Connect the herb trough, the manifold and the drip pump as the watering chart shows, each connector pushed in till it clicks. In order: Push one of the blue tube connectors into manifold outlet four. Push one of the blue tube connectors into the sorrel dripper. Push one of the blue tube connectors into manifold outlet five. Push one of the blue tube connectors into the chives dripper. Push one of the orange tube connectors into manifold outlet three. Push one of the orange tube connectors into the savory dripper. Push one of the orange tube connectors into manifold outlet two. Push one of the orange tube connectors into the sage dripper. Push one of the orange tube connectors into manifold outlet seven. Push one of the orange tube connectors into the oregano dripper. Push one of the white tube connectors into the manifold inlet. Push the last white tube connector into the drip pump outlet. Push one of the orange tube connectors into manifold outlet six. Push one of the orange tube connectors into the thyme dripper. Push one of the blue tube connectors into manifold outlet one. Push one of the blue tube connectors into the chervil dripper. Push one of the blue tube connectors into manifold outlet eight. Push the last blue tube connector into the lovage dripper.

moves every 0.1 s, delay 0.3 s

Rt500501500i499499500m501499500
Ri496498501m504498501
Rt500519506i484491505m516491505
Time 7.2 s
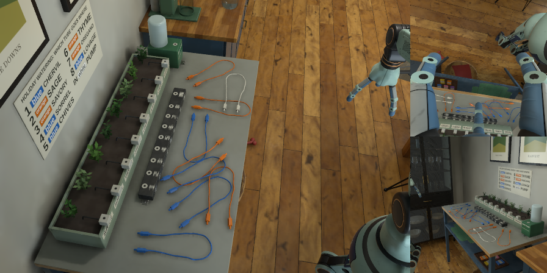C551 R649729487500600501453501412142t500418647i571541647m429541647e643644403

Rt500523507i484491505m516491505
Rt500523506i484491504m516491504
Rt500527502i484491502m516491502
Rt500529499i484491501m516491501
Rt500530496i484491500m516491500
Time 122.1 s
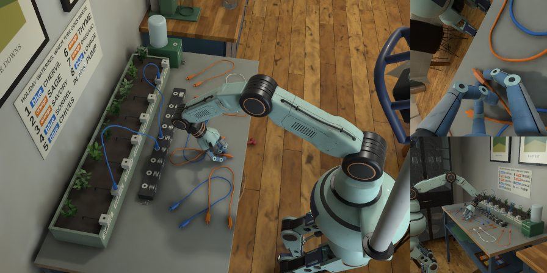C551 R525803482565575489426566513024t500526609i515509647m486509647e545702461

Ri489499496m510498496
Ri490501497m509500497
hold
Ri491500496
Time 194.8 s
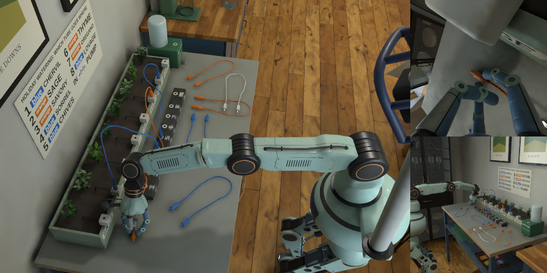C551 R442802397491587451516550585024t500526609i515509646m485508647e533732427

R500503500
R500503500
R500504500
R500500500i499501501m500501500
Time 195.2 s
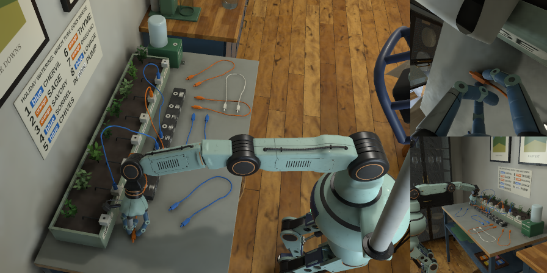C551 R442803397491587451516550585024t500526609i515509646m485508647e533733427

Rm500502500
Ri499503502m500503501
hold
Ri500503501
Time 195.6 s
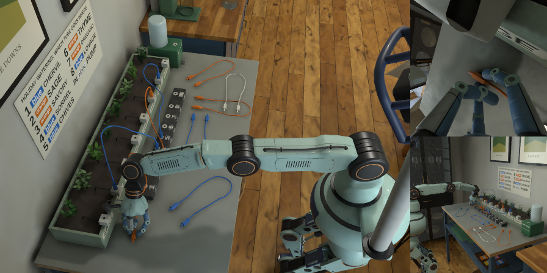C551 R442803397491587451516550585024t500526609i515508647m485508646e533734427

Ri500503500
Rt500501497i497501499m502499500
Ri486493493m513492493
Ri486492493
Rt500501499i488494494m512494494
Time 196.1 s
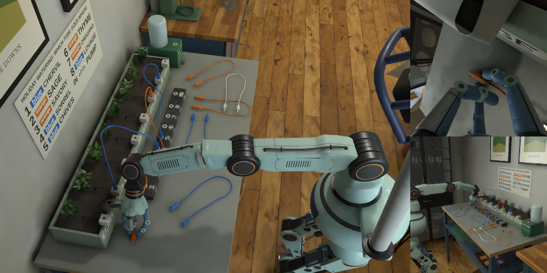C551 R442803397491587451516550585024t500526609i515509647m485510647e533733427

Ri493500497m508500497
Ri493502498m508502498
hold
Rt500499498i494502498m507501498
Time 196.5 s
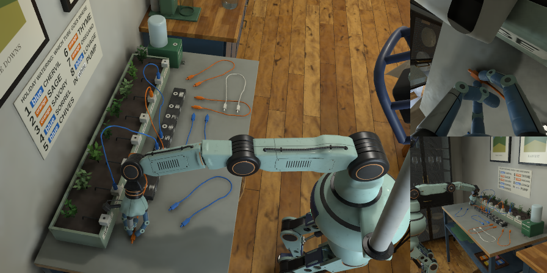C551 R442803397491587451516550585017t500527606i510503645m488504645e533734427

Rt500499497
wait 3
Ri486494492m513495494
Rt500500501m514494492
Ri486495492m514495492
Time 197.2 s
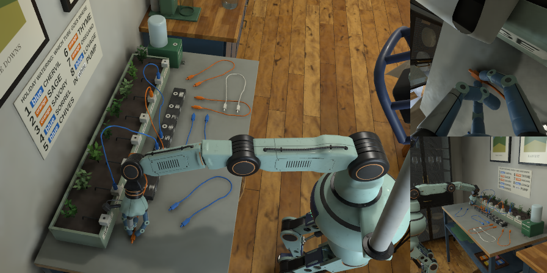C551 R442803397491587451516550585017t500527603i511504645m489504645e533734427

Rt500501502i486498492m514498492
Ri486499493m514499493
Rt500500498
hold
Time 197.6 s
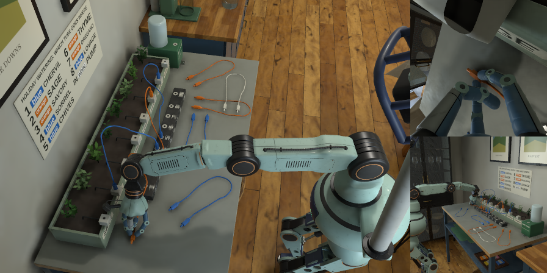C551 R442803397491587451516550585016t500527604i510501644m489501644e533734427

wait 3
R500488500
R499476500502499500500t500500501
R497466499512497503500t500500502
R496464497523495506500
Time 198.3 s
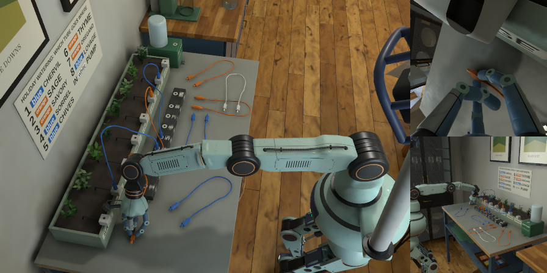C551 R442803397491587451516550585016t500527602i510501644m489502644e533734427

R496466495530493509500
R495476495532491511500t500500498
R494480495533490512500
R494481496532489513500
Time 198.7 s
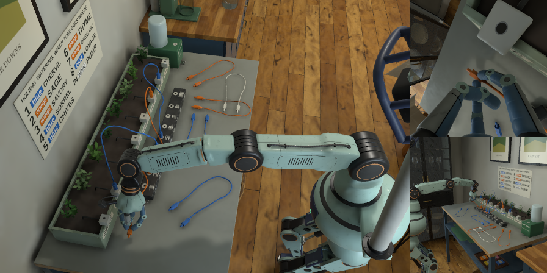C551 R440790397489593466511535593016t500527604i510501644m489502644e534721422

R494481496531486513500
R494482496531485513500
R494483496530483513500
R494483496529481513500
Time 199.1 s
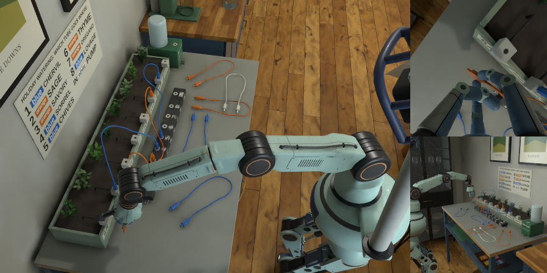C551 R438781396474596509494490599016t500527602i510501644m489502644e538708409

R494483497527479512500
R493483497526477511500
R493483498525476509500
R492485499523475508500
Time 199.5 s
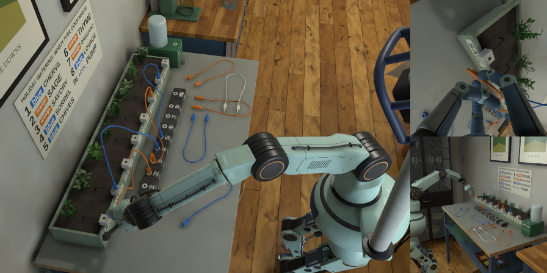C551 R434773396451578538477446581016t500527602i510501644m489501644e543699401

R489490501520475507500
R487497503517478506500
R487507503510486503500
R489514503504495501500
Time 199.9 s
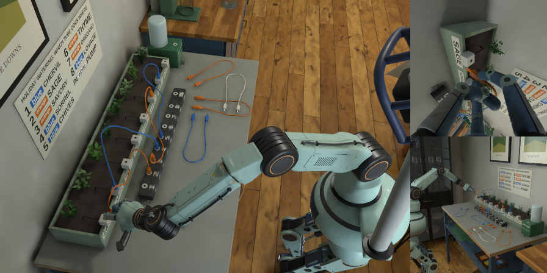C551 R430765395426554540464418545016t500527602i510501644m489501644e547691400

R493510503501499501500
hold
R500500500
hold
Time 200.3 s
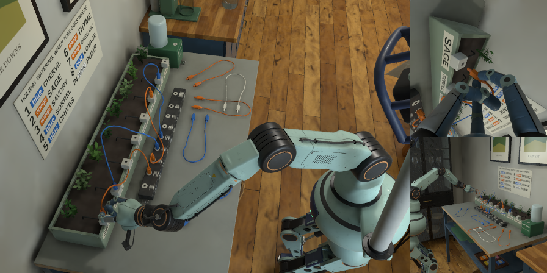C551 R425767396416545531461411523016t500527602i510502644m489501644e546693402

hold
hold
hold
hold
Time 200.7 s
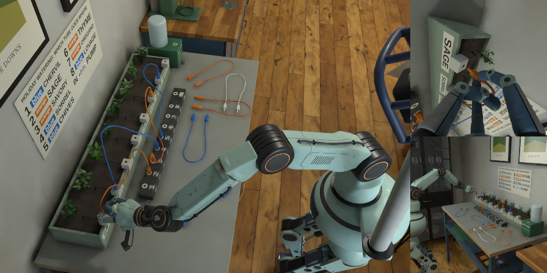C551 R424768396416544531461411522016t500527602i510502644m489501644e545693403

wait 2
R500502500502500499500
R499504500504500499500
R499504501505500499500
R499504501505500500500
R499504500
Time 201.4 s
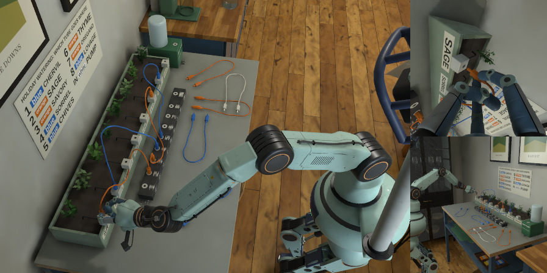C551 R424768397416544532461410521016t500527602i510502644m489501644e545694402

R500504500
R500504500
R500505500
R500504500
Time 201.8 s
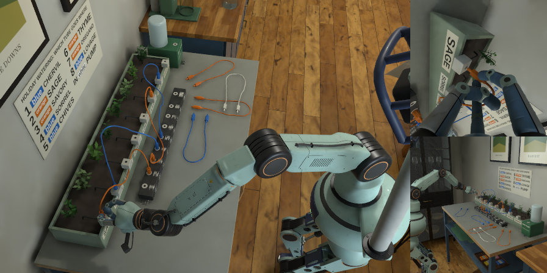C551 R424770397416543534460410516016t500527602i510502644m489501644e544696401

R501505500
R501506500
R501506500
R500507500500500499500
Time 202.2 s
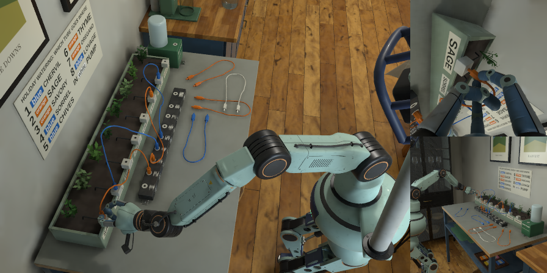C551 R424771397416542534461409516016t500527602i510502644m489502644e544697401

R499507500
R499507500
R499500500500500500500
R500500500
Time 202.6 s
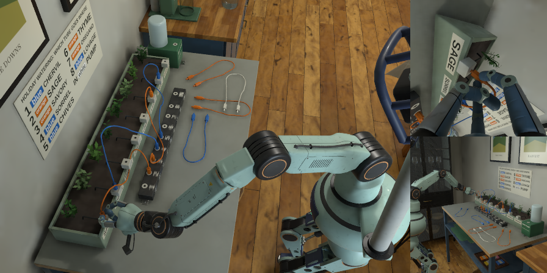C551 R424773397416543534461409516016t500527602i510504645m489504645e544698401

hold
R500501500
hold
hold
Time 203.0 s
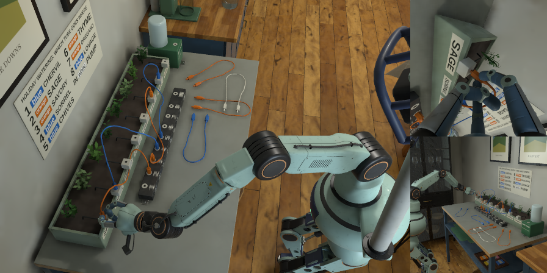C551 R424773397416542534461409516017t500527602i510504645m489503645e544698401

R500501499t500500503i494499497m506499497
Rt500499504i506503499m494503499
Rt500499505
R500501500i506503499m494503499
Rt500499499i507504501m494504501
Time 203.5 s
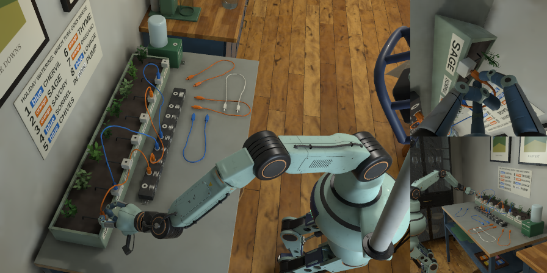C551 R424773397416542534461409516017t500527604i510504645m488503645e544698401

Ri503503502m498503502
Rt500500498m501502502
Ri499501502m502501502
Rm502501501
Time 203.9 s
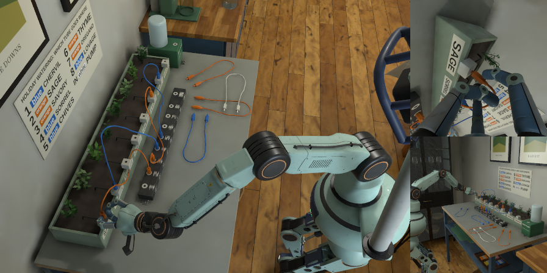C551 R424773396416543534461409516027t500526606i517508644m481507644e544698401

Rt500500501
hold
Rt500500502
R500499500t500500502
R499497501500500499500t500500502
R497494501t500500502
R496492501
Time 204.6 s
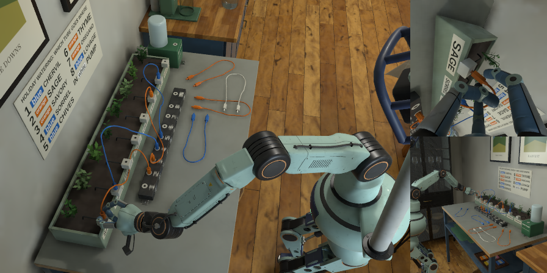C551 R424773397416543534461409516027t500526607i517509646m483510646e544698401

R496492501t500500501
R498495501
hold
hold
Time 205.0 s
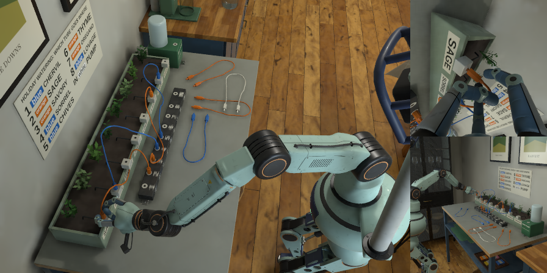C551 R423770397417543534460410516027t500526609i517509646m483510646e544698401

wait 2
Rt500501497i490495498m509495498
Ri486493493m514492493
Ri486493492m514492492
Ri487493491m513493491
Ri487494491m513494491
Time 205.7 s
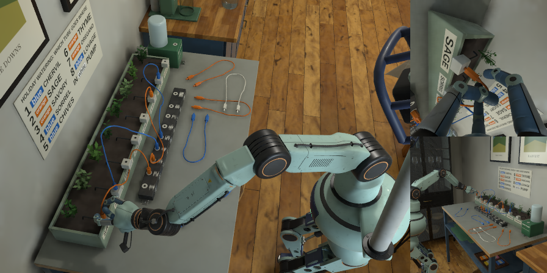C551 R423770397417543534460410516025t500526609i516508646m484509646e544697402

Ri486495491m514495491
hold
Rt500500497i487497492
Rt500500496
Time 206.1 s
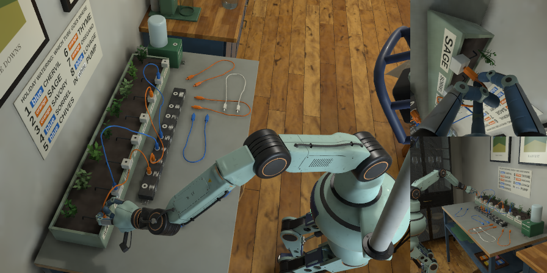C551 R422769397417543534460410516014t500527606i508502642m491503642e544697402

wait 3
R499503500
R498505500
R498508500
R499511500
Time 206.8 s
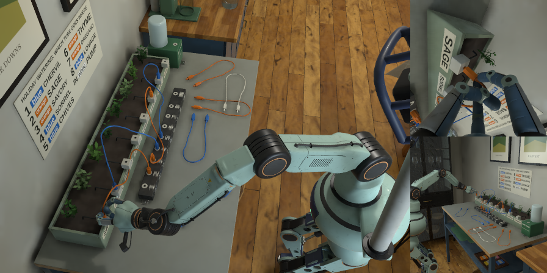C551 R422769397417543534460410516013t500527602i508502641m491503642e544697402

R500514501
R500516501
R499517500
R499516500
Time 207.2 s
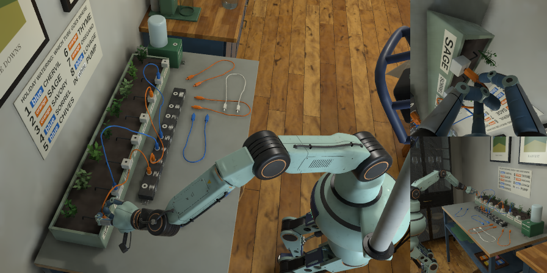C551 R422771397416543534461410516015t500527602i508505642m491506642e543699401

R500515500
R500512500
R499503500t500500501
R499495500t500500502
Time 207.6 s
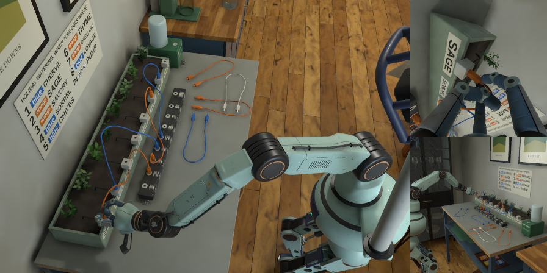C551 R422773397416542534461409516019t500527602i507510642m491510643e543700401

R499495500
hold
hold
hold
